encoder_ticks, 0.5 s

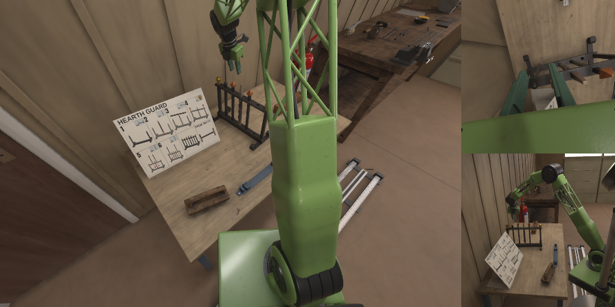R joints -12 32 94 -20 47 73, 892 113 1049, 19 -22 -96, -75 -67 0, 39. Torso joints 573. Base. Camera 15 190 1488, 62 -4 -78, -6 -100 0
1913,2411,3121,1818,2583,2880,39,573,0,0,2048

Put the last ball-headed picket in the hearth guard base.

2021,2435,3085,1827,2568,2788,39,573,0,0,2048
